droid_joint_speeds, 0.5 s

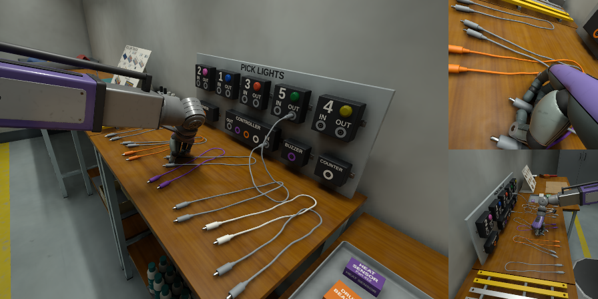R joints 3 75 101 36 -72 -64, 610 89 -5, -26 8 -96, 56 82 -8, 2, tips 18 32 104, 19 62 103, 6 36 87, -9 31 78, -18 32 70. Torso joints 693. Base. Camera 287 -509 390, 61 65 -46, 75 -66 6

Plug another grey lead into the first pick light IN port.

[0.00, 0.00, 0.000, 0.00, 0.00, 0.00, 1.00, 0.001, 0.025, -0.010, 0.003, -0.023, -0.012, 0.000, -0.002, -0.004, 0.000, 0.000, -0.002, 0.001, 0.000, -0.003, 0.000, 0.000, 0.000, 0.000]
